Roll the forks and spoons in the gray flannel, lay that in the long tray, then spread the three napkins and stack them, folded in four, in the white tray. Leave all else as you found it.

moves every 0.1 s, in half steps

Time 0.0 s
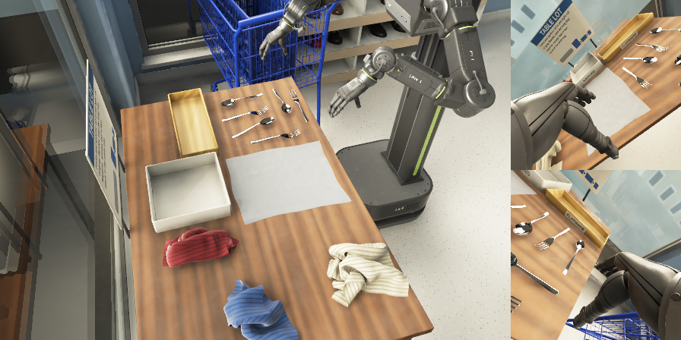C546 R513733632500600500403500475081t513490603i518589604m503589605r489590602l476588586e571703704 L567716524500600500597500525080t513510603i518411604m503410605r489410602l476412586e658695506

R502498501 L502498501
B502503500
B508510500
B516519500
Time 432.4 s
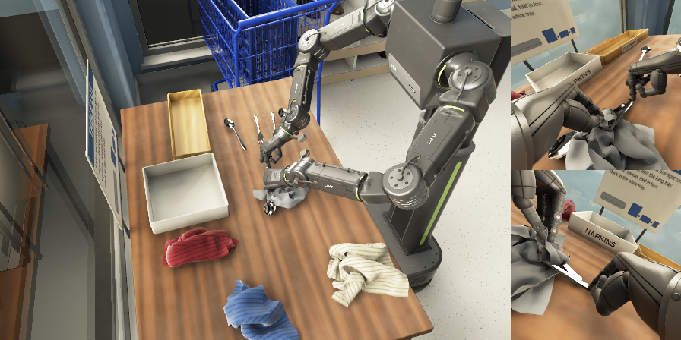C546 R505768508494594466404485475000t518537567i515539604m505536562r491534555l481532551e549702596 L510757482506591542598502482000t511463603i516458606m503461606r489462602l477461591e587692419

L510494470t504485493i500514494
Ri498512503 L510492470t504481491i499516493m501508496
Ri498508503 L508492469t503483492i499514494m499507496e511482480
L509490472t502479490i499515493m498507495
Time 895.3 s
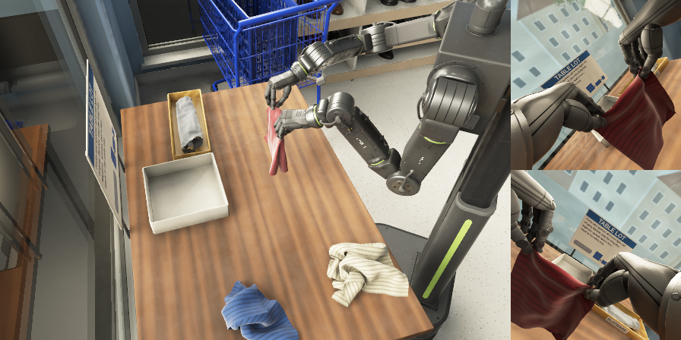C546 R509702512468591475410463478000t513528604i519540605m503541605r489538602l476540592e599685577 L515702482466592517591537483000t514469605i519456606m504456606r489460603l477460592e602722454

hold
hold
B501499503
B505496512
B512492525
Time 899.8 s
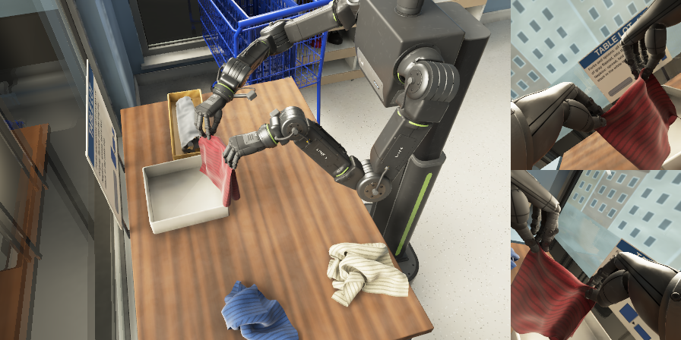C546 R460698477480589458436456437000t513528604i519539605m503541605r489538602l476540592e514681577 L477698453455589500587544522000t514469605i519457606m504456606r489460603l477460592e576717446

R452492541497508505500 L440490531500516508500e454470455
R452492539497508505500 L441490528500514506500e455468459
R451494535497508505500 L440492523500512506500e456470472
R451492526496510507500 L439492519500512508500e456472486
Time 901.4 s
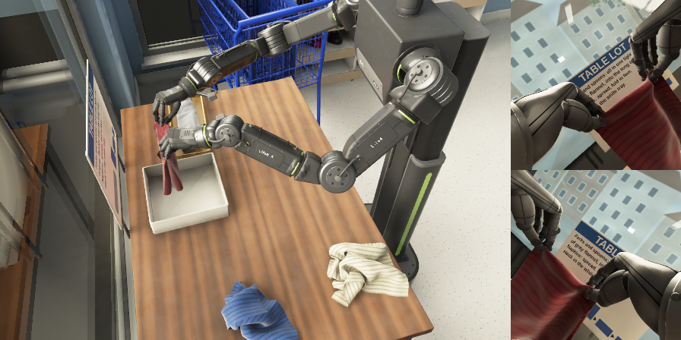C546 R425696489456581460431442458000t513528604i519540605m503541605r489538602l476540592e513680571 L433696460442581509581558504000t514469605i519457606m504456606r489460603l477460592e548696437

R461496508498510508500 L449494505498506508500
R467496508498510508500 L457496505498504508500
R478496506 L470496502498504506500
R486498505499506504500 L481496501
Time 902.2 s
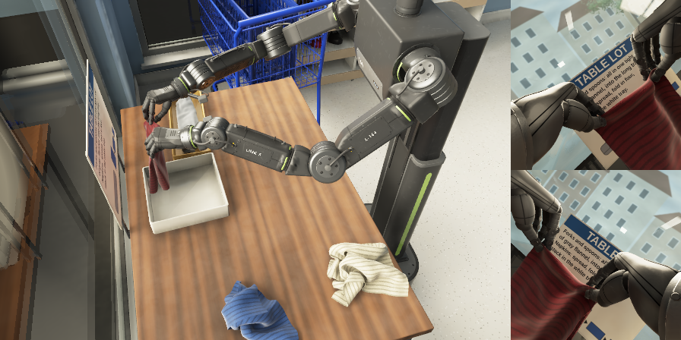C546 R418696490451578462431438463000t513528604i519540605m503541605r489538602l476540592e512679565 L425696461439579510579561500000t514469605i519457606m504456606r489460603l477460592e542690440

hold
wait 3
R506498500
hold
hold
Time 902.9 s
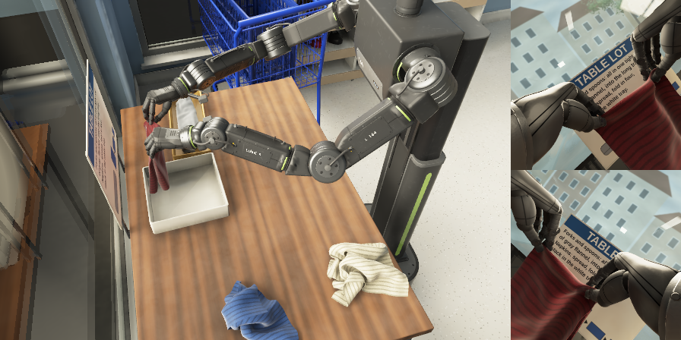C546 R418696490451578462431438463000t513528604i519540605m503541605r489538602l476540592e512679565 L425696461439579510579561500000t514469605i519457606m504456606r489460603l477460592e542690440

hold
hold
hold
R504500501 L504500501
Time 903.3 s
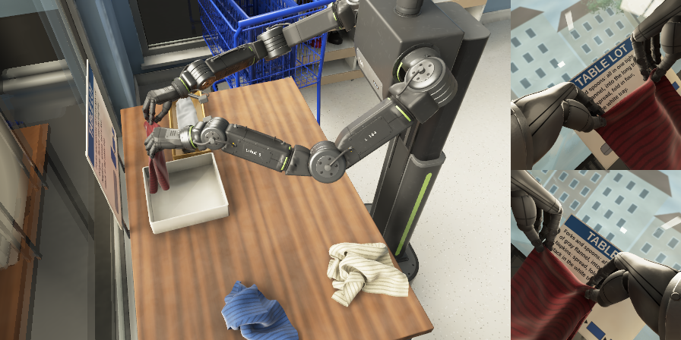C546 R418696490451578462431438463000t513528604i519540605m503541605r489538602l476540592e512679565 L425696461439579510579561500000t514469605i519457606m504456606r489460603l477460592e542690440

R504510501e497506497 L504510501e498508501
R504526501e497524497 L504526501e498524501
R504546501e499540498 L502546501e498542501
R504560501e500554494 L502560501e498552501
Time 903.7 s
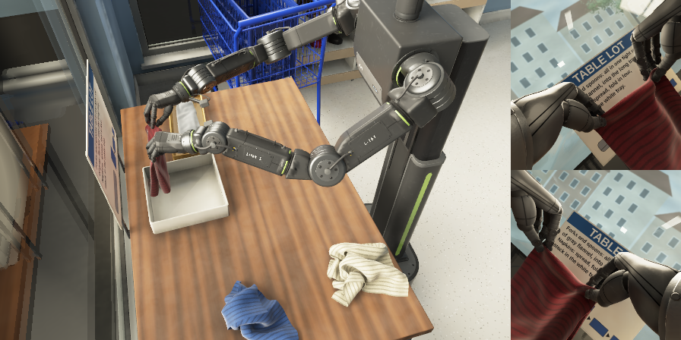C546 R418701490451578462431438463000t513528604i519540605m503541605r489538602l476540592e512683566 L425701461439579510579561500000t514469605i519457606m504456606r489460603l477460592e542694440

R502566501e500558494 L502566501e499556504
R504560499e500556494 L504560501e499556502
R504556499e499554496 L504556499e498554501
R504552499e499552496 L504552499e498552501
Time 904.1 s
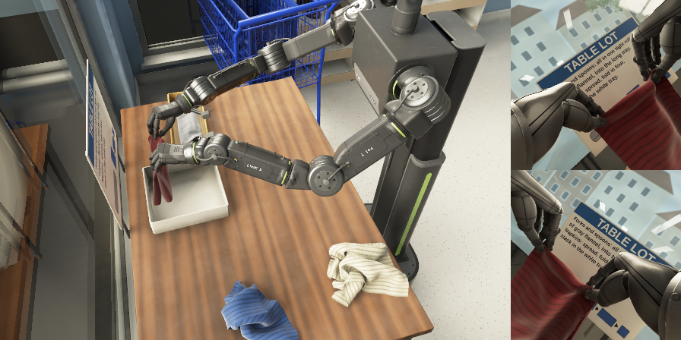C546 R418712490451578462431438463000t513528604i519540605m503541605r489538602l476540592e512693565 L425712461439579510579561500000t514469605i519457606m504456606r489460603l477460592e542704440

R504554501e499552496 L502554501e498552501
R504552501e499552496 L502554501e498552501
R504550501e499550498 L502550501e496550501
R504538501e496546499 L504538501e496548499
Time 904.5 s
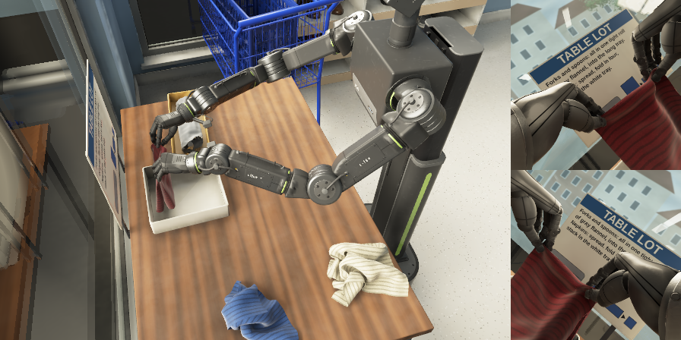C546 R418720490451578462431438463000t513528604i519540605m503541605r489538602l476540592e512702565 L425720461439579510579561500000t514469605i519457606m504456606r489460603l477460592e542713440

R504522501e496528499 L504522501
Re497512497
hold
hold
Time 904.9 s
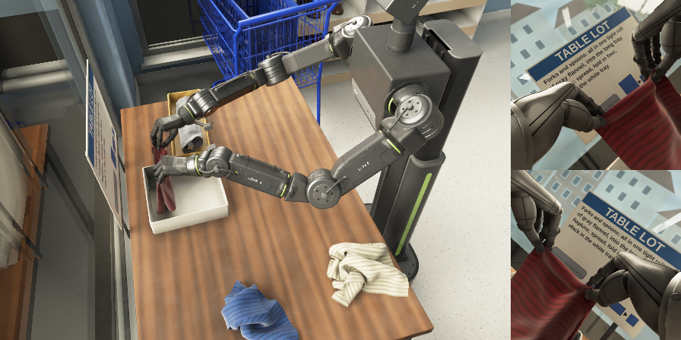C546 R418722490451578462431438463000t513528604i519540605m503541605r489538602l476540592e512706566 L425723461439579510579561500000t514469605i519457606m504456606r489460603l477460592e542717440

hold
hold
R499500498 L499500498
R495500497 L495500497
R488502493501498498500 L489502493
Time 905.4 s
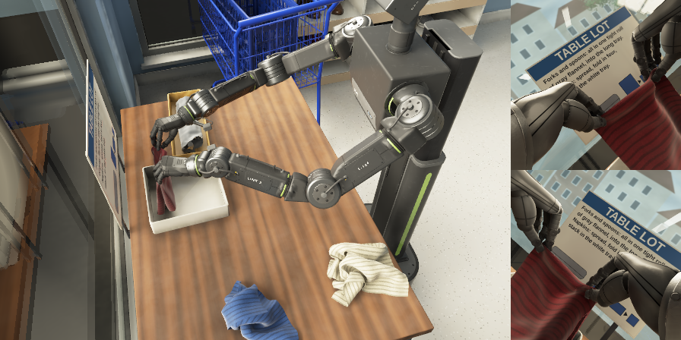C546 R417723490451578462431438463000t513528604i519540605m503541605r489538602l476540592e512705565 L424723460439579510579561500000t514469605i519457606m504456606r489460603l477460592e542716440

R482506491 L484504490501500498500
R476508487501498496500 L479504486
R474508489 L475504485
R475508485503500497500 L475506485501500498500
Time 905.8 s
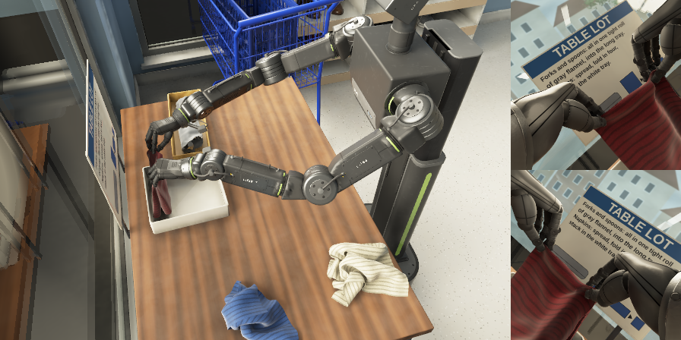C546 R413724488453579461430440462000t513528604i519540605m503541605r489538602l476540592e510700560 L421724459440579510580560501000t514469605i519457606m504456606r489460603l477460592e539713440

R474506489 L477506486501500498500
R480508490503500497500 L481506487501500498500
R483504495 L487508488501500498500
R492506500e504480454 L495512495501500498500e487480509
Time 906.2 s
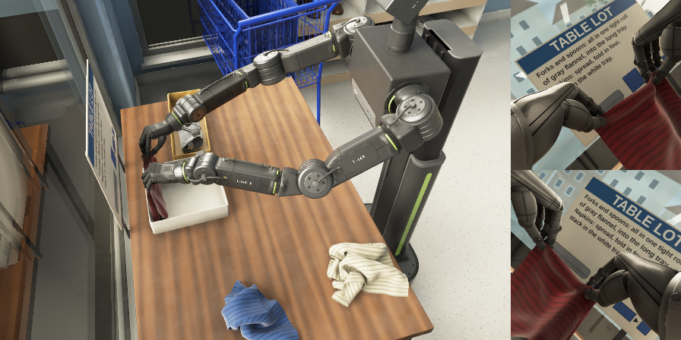C546 R409726486455581463429442460000t513528604i519540605m503541605r489538602l476540592e508693551 L417726456441580510580560501000t514469605i519457606m504456606r489460603l477460592e536708442

R501510502501502498500e506494469 L502516499501500496500
R509512505e506494487 L508516502499500496500
R519520507503502497500e500504508 L516522502499500496500
R525522507503500495500e497508526 L521522506499500496500
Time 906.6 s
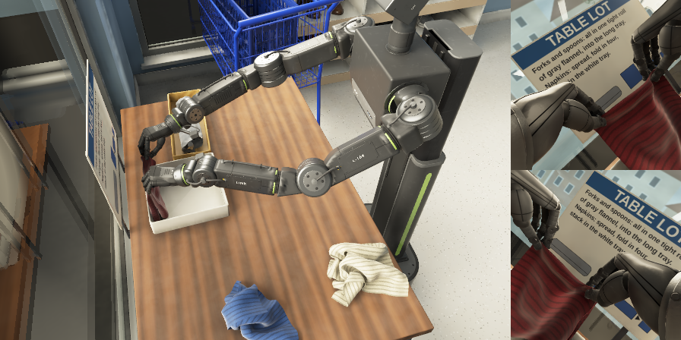C546 R408729486455581463428443461000t513528604i519540605m503541604r489538602l476540592e509692548 L417729456443581510582558501000t514469605i519456606m504456606r489460603l477460592e535707442

R529522508504500493500e498512539 L525522507500500494500
R535522509504500493500e496520545 L529520508500500492500
R536520512504500493500e500524546 L531522508500500492500
R537520510504500493500e504524540 L531522508500500492500
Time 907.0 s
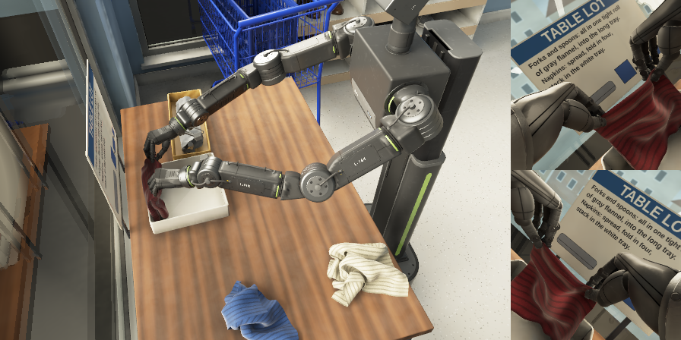C546 R412733487458584466426447459000t513528604i520540605m503541604r489538602l476540592e508695554 L421733457446583510584554501000t514469605i519456606m504456606r489460603l477460592e538712441

R537520510502500492500e503522534 L531522508500500492500
R537524510504500493500 L531524506501500490500
R537526510505500491500 L533526507501500488500
R537528510508500488500 L533530509500500485500
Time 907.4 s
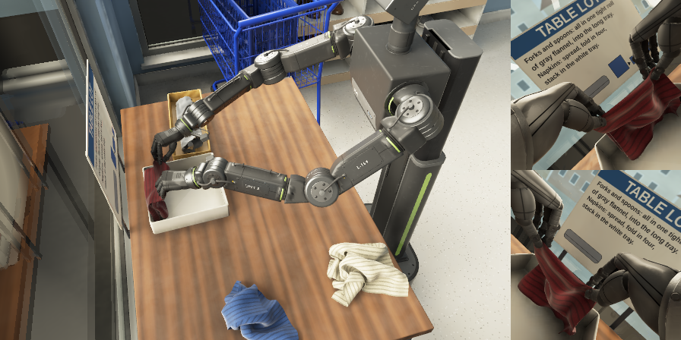C546 R417737488461586467424450458000t513528604i520540605m503541604r489538602l476540592e509699560 L425736458450586510586551501000t514469605i519456606m504456606r489460603l477460592e541716440

R537532510508500486500 L535532509500500484500
R537534510509500484500 L535532509500500484500
R539534510509500484500 L535534509500500484500
R537532510509500484500 L533532509500502484500
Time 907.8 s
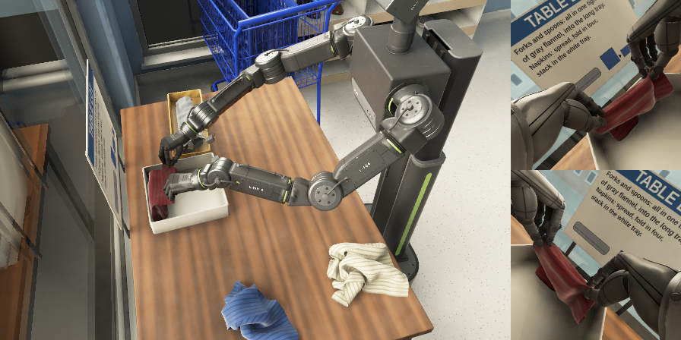C546 R423743490469591472420459456000t513528605i520540605m503541604r489538602l476540592e510700563 L431743460458590510591542501000t514469605i519456606m504456606r489460603l477460592e544719439

R537532510508500486500 L535534509501502482500
R537534510509500484500 L533532509501502482500
R537534510509500484500 L535534509501500482500
R537534510509500484500 L533534509500500484500
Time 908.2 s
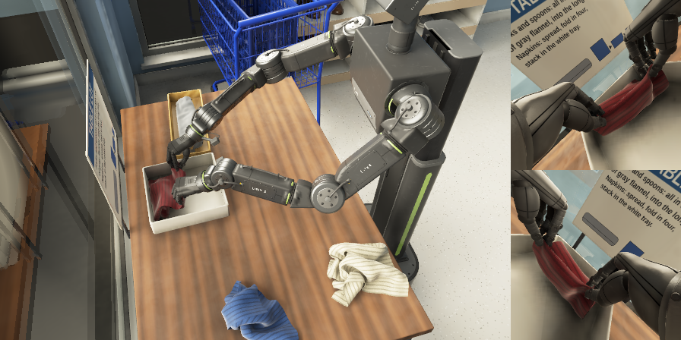C546 R428749492477594476416468455000t513528605i520540605m503541604r489538602l476540592e510702566 L437749461468594511595532501000t514469605i519457606m504456606r489460603l477460592e546721438

R537532510509498484500 L535534509500500484500
R537534510509498484500 L533532509500500484500
R535534509509498484500 L535532509501500482500
R535534509508500486500 L533534507499500481500
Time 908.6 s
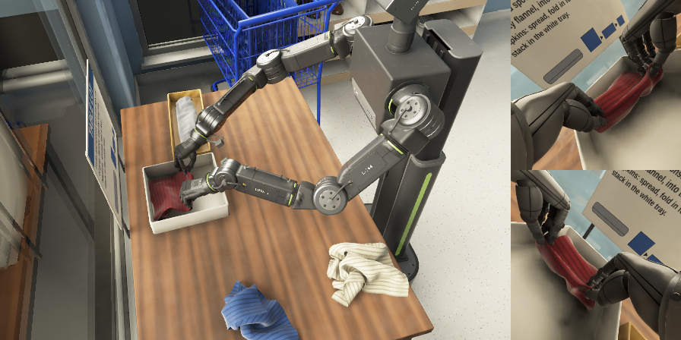C546 R434755493486597480414478453000t513528604i520540605m503541604r489538602l476540592e511703567 L442755463477597511597523501000t514468605i519457606m504456606r489460603l477460592e547723438

R535532509508500486500 L533534507499500481500
R535532509508500486500 L533532507498500483500
R533532509509500484500e499500496 L533532509500500484500
R531530508508500486500 L529530508500500484500
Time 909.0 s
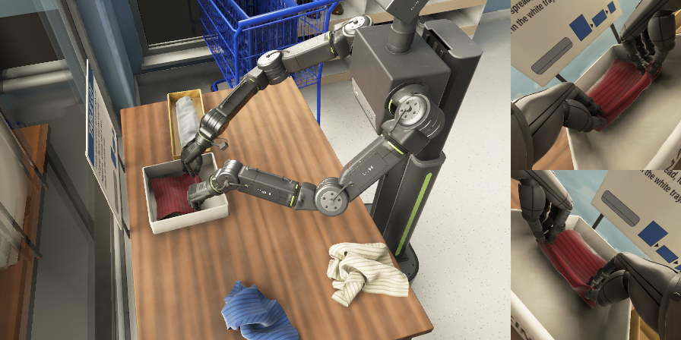C546 R440761494494599485413487452000t513528604i520540605m503541604r489538602l476540592e511704568 L448761464487599510599513501000t514468605i519457606m504456606r489460603l477460592e549724438

R527526507508500486500 L525526507500500484500
R523522508508500488500 L521522506500502485500
R521520508508500488500 L519518505502502486500
R515514504506500491500 L515516504501500490500
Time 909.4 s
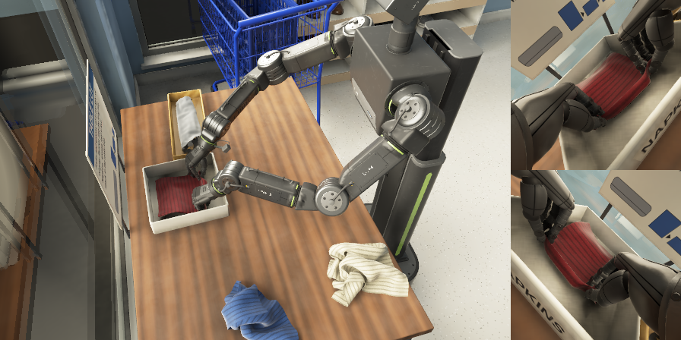C546 R444765496502599489412496452000t513528604i520540605m503541604r489538602l476540592e511704567 L451765465496599511600504501000t514468605i519457606m504456606r489461603l477460592e549725439

R512508503504500493500 L512510501500500492500
R508506502
hold
hold
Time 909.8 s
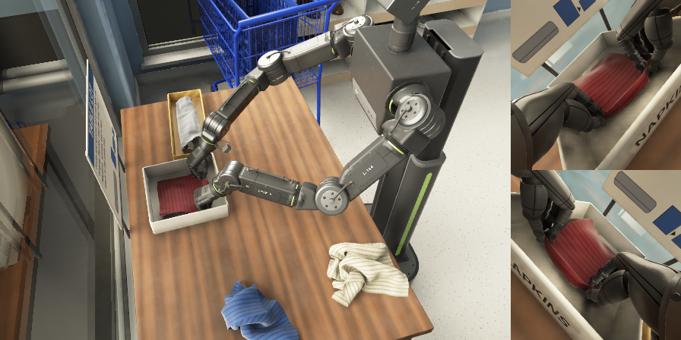C546 R445766496505599490412500452000t513528604i520540605m503541604r489538602l476540592e511704567 L453766466499599511600501501000t514469605i519457606m504456606r489461602l477460592e549725439

hold
R504504501503500497500 L504504499499500496500
R506502502504500493500 L506502502500500492500
R508500502507498488500 L510500503500500485500
R510498503511498482500 L514498504499500479500
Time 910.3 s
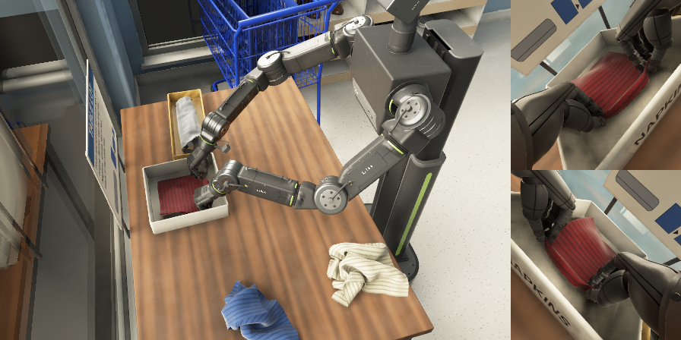C546 R445766496508599492412503452000t513528604i520540605m503541604r489538602l476540592e511704566 L453766466503599511600497501000t514469605i519457606m504456606r489461602l477460592e548724440

R512496501512500478500 L515496504500500475500e475472501
R512494501512500478500 L515496504500500475500e470464496
R510494501511500482500 L514496502499500479500e473466493
R508494500508500486500i496488494 L510496501500500484500e478472496
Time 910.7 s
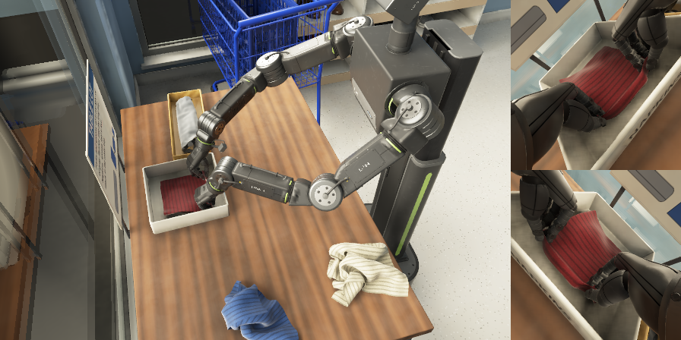C546 R447765496520598498413517453000t513528604i520540605m503541604r489538602l476540592e510702561 L456766467516598511599484501000t514469605i519457606m504456606r489461602l477460592e544719439

L508496500
hold
hold
hold
hold
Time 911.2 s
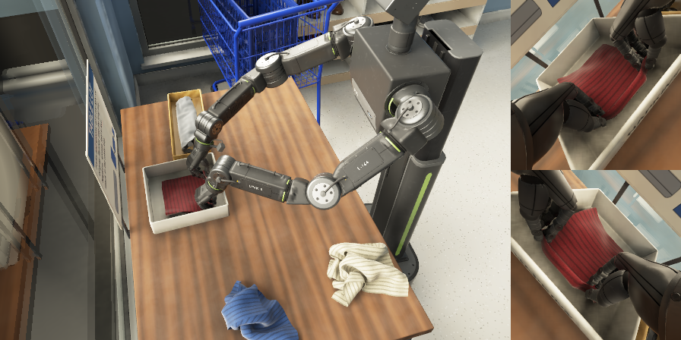C546 R448765496524597500414521453000t513528604i520540605m503541604r489538602l476540592e510701559 L457765467520597511598480501000t514469605i519457606m504456606r489461602l477460592e543718438

Rt501518493i497491496m500498499r500503501l500503500 Lt501480492i497512495m500504497r500498500l499497500
Rt500507497i498502499m500507500r500507501l498511501 Lt500494497i498500499m500496499r500490501l498490501
Rt499496500i499514501m500511500r500518501l499518500 Lt499507499i499488501m500489500r499482502l499481501
Rt499492500i498518501m500512500r500517500 Lt500511499i500486500m500488499r500488500l500485500
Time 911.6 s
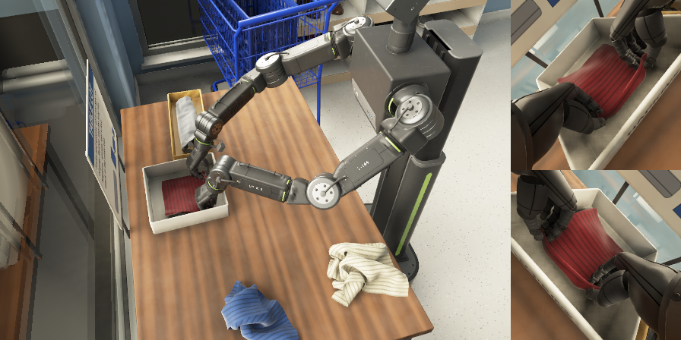C546 R448765496524597500414521453007t513528604i519548605m503549604r489550603l475553592e510701559 L457765466520597511598480501007t513470604i518451606m503450605r488448604l475447593e543718438

Rt499489501i499516500m500513501l501508499 Lt500513500i500485499m500489500r501493499l501492499
Rt500494501i498507500m500507501l502505500 Lt500507500i500494499m500495500r501496498l502496499
Rt500498500l501503500 Li500499499
Ri500499500 Lr500497500
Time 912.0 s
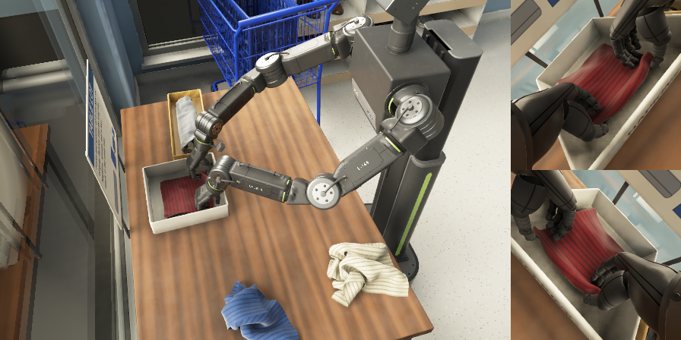C546 R448765496524597500414521453025t512520605i517559606m503557605r489558602l477559592e510701559 L457765466520597511598480501025t513480604i518441605m503442605r489443602l477441592e543718438

hold
Rm500502501 Lt500499500
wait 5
R501500502 L502498501
Rm500502500
hold
hold
R504496501 L502496501
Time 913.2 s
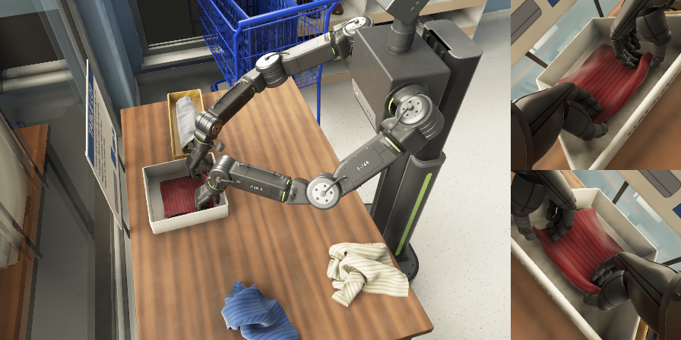C546 R447765496524597500414521453024t512521604i518558606m503557605r489558602l477560592e510701559 L457765466520597511598480501024t513479604i518442605m503442605r489442602l477441592e543718439

R504492501 L502492501e495488497
R504486501m500502501 L504486501e494486490
R506480502 L504480501e493482488
R508474502m500499500 L506474500
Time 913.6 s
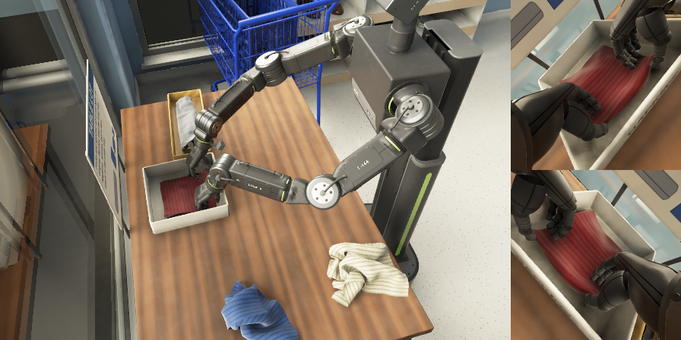C546 R448763496524597500414521453025t512521604i518558606m503559606r489558602l477560592e510700560 L457763467520597511598480501024t513479604i518442605m503442605r489442602l477441592e543716437

R507470504499500502500 L504470499
R505466503499500504500 L504466499499500504500
R505460505496500507500 L505460497498500508500
R503454505493500511500 L503454495499500512500
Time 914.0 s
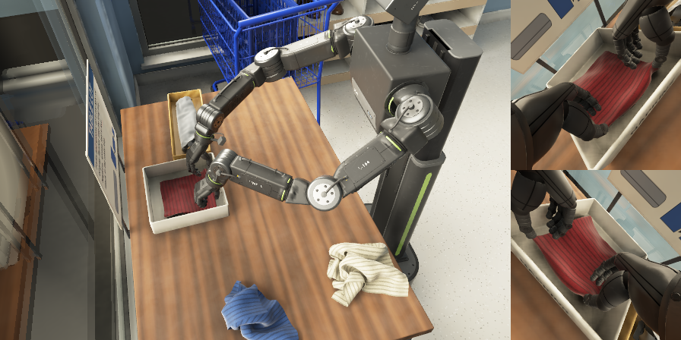C546 R448758497521598499413518453024t512521604i518558606m503558605r489558602l477560592e509698564 L457757466517598511599483501024t513479604i518442605m503442605r489442602l477441592e543715435

R502448507492500514500 L503450495500500515500
R500446506491500516500 L503448495500500516500
R500446506491500516500 L503446495499500518500
R502448507492498514500e497482534 L503446495499500518500
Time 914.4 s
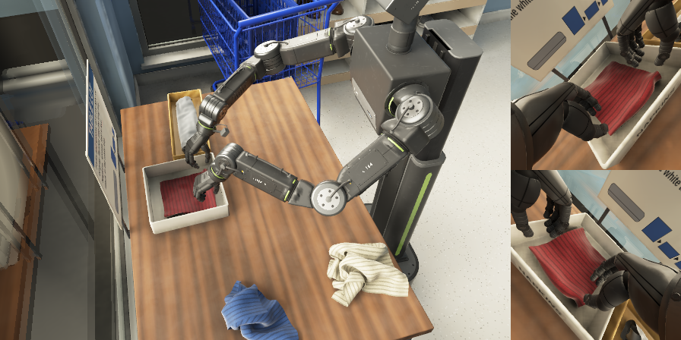C546 R448749498512599495412508453024t512521604i518558606m503558605r489558602l477560592e508696571 L457749465507599510600492501024t513479604i518442605m503442605r489442602l477441592e545715430

R502452507492498512500e498482531 L504450493502500517500
R500460506493500511500 L503460495501500513500
R501470504494500507500 L501472496499500510500
R501484502 L502484499
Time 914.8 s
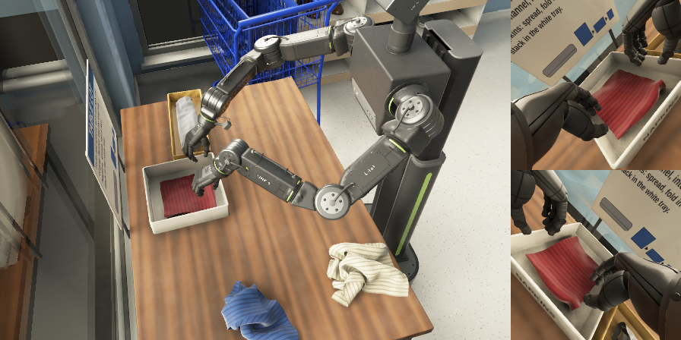C546 R447743498506599491412501452024t512521604i518558606m503558605r489558602l477560592e508694576 L457743464500599510600500501024t513479604i518442605m503442605r489442602l477441592e546715427

R502492501499500502500
L502496501
hold
hold
hold
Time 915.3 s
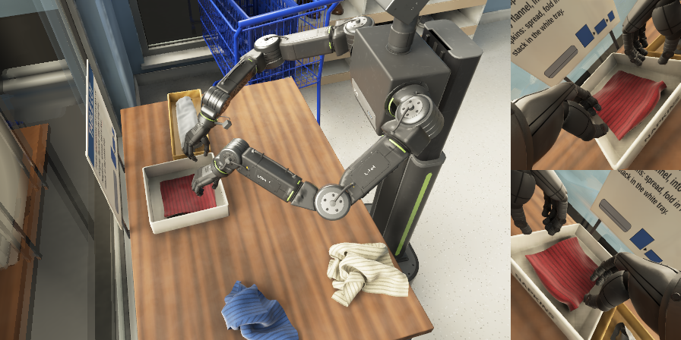C546 R447742498505599491412500452024t512521604i518558606m503558605r489558602l477560592e508694576 L457742464499599510600501501024t513479604i518442605m503442605r489442602l477441592e547715427

R511496505499500502500t500494500i500506500m500506500r500506500l500506500 L509496498501502502500t500506500i500494500m500494500r500494500l500494500
R522492510499500504500t500492500i500508500m500508500r500508500l500508500 L518492495499504504500t500508500i500492500m500492500r500492500l500492500
R538486521498500508500 L535488487498506508500
R556482530497500512500 L548482482497508510500
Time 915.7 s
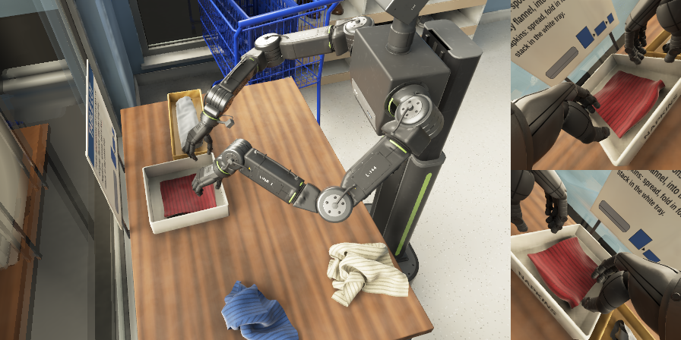C546 R450741500503600491412498452038t512514604i518565606m503565605r489565602l476567592e509694580 L459741463498599510600503499037t513485604i518435605m503435605r489435602l477433592e549716425

R572476540498500514500 L563476475496508514500
R585472546498500516500 L572472472496510515500
R591470547497498518500e532496583 L577470469495512517500
R593470548497498518500 L579470467495512517500
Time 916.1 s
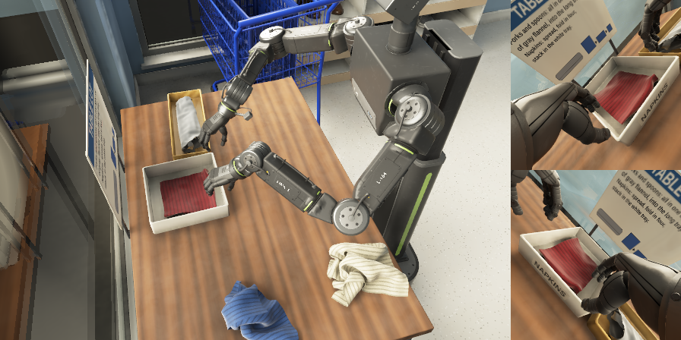C546 R462737507494599489413489452040t512513604i518566606m503566605r489566602l477568592e514694593 L469737459489599508599511494039t513487604i518434605m503434605r489434602l477433592e558718415

R595470548497498518500 L579472467493512517500
R592470550498500516500 L579472469493512517500e575486437
R585474546498500516500 L572474472493512517500
R576476541498500514500 L564476476496512514500
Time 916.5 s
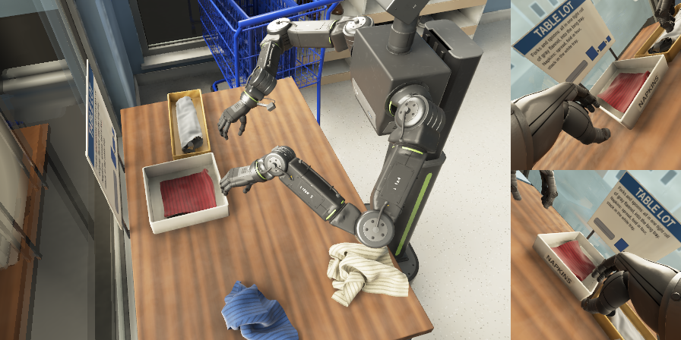C546 R477732514483598488415479452040t512513604i518566606m503566605r489566602l477568592e520694606 L481732453479598506597522487039t513487604i518434605m503434605r489434602l477433592e571717405

R558482530499500510500 L549482480497508510500
R540488521500500506500 L535488487498506508500
R522494510 L519494493
R511498505
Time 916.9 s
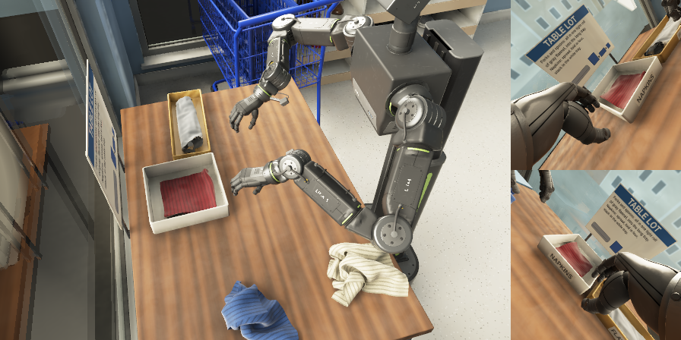C546 R484730518478597487416474452040t512513604i518566606m503566605r489566602l477568592e524694611 L488730451474596505595527482039t513487604i518434605m503434605r489434602l477433592e579715400

L504498499
hold
hold
L502498501
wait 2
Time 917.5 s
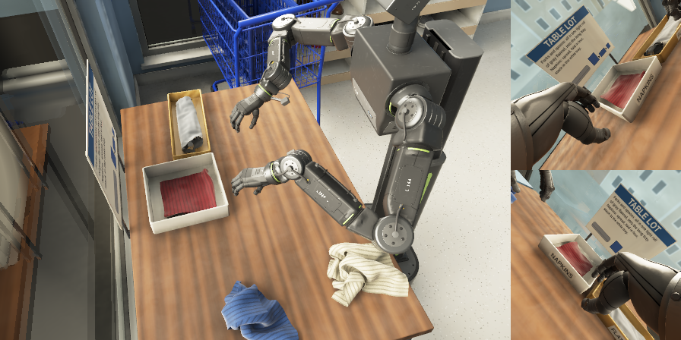C546 R485730518478597487416475452040t512513604i518566606m503566605r489566602l477568592e524694611 L488730451474596505595527482039t513487604i518434605m503434605r489434602l477433592e579715399

L501498498
hold
hold
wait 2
B500506503
